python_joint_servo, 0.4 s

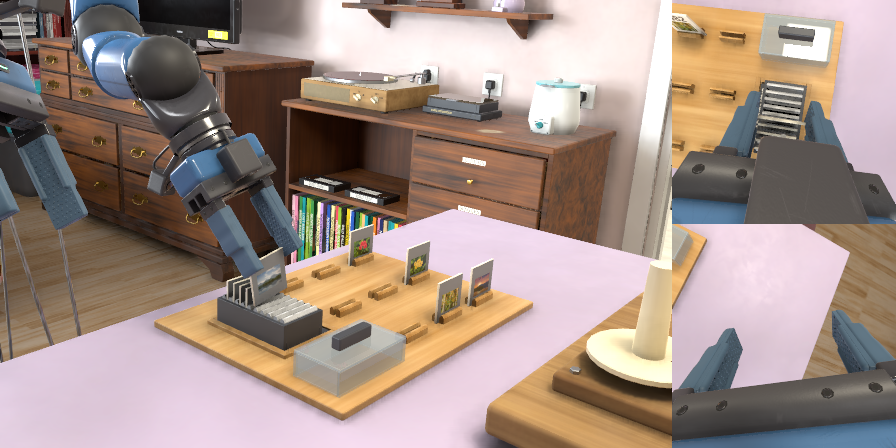R joints 3 6 111 2 -81 146, 585 -229 207, 59 2 -81, 44 -85 30, 94. L joints -28 12 84 -23 -66 24, 593 36 104, 60 9 -80, -7 -98 -17, 49. Torso joints 793. Camera 1096 -548 378, -56 78 -30, 81 59 4
right.servo_j([0.044, 0.102, 1.930, 0.041, -1.406, 2.541])
right.gripper.move(0.094)
left.servo_j([-0.486, 0.204, 1.461, -0.409, -1.149, 0.425])
left.gripper.move(0.049)
torso.move(0.793)

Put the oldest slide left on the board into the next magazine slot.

left.servo_j([-0.460, 0.193, 1.445, -0.350, -1.098, 0.422])
left.gripper.move(0.045)
